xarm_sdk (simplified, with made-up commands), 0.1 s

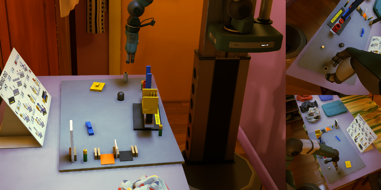R 40 -483 157, -59 0 -81, 79 -24 -57, 34, tips 15 23 124, 24 71 125, 6 71 125. Base. Camera 1824 -651 885, -88 11 -46, 11 99 4
arm.set_servo_cartesian([39.8, -483.0, 157.4, -144.8, 8.2, 78.6])
arm.set_gripper_position(298)
arm.move_thumb(14.8, 22.6, 124.1)
arm.move_index(23.6, 71.4, 125.1)
arm.move_middle(6.4, 71.1, 125.4)
base.move(0.0, 0.0, 0.0)

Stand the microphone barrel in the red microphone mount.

arm.set_servo_cartesian([35.9, -488.2, 141.8, -149.5, 14.0, 63.7])
arm.set_gripper_position(296)
arm.move_thumb(15.0, 22.8, 124.0)
arm.move_index(23.5, 71.0, 125.8)
arm.move_middle(6.4, 71.3, 125.5)
base.move(0.1, 0.0, 0.0)
